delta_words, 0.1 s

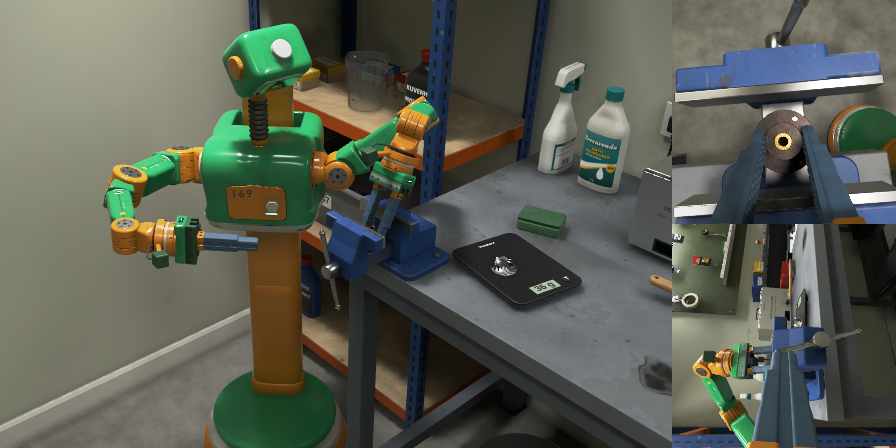R -150 744 1217, 100 7 1, -7 100 1, 0. L 75 780 1315, -33 90 -29, -66 0 75, 31. Camera 1765, 0 50 87, 100 -1 0

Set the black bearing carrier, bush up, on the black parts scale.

R right 0 tipaway 0 L up 1 close 8
